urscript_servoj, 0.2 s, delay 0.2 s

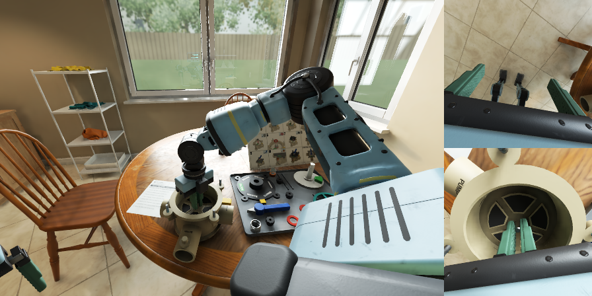R joints -15 127 28 106 109 -61 46, 491 -379 849, 1 0 -100, -20 -98 0, 10. L joints 126 14 -85 84 94 -96 70, 539 30 927, 0 0 -100, 0 -100 0, 110. Torso joints 339. Base. Head -56 27. Camera 189 -77 1269, 50 -74 -45, -83 -56 0
servoj([-0.2537, 2.2150, 0.4862, 1.8557, 1.9078, -1.0618, 0.8036]) # right
rq_move(233) # right
servoj([2.2034, 0.2518, -1.4845, 1.4606, 1.6355, -1.6839, 1.2166]) # left
rq_move(0) # left
set_torso([0.339])
set_base([0.000, 0.000, 0.0000])
set_head([-0.9783, 0.4705])

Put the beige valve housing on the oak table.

servoj([-0.2709, 2.2155, 0.4852, 1.8561, 1.9023, -1.0466, 0.8061]) # right
rq_move(255) # right
servoj([2.2032, 0.2556, -1.4839, 1.4675, 1.6357, -1.6833, 1.2196]) # left
set_head([-0.9789, 0.4681])
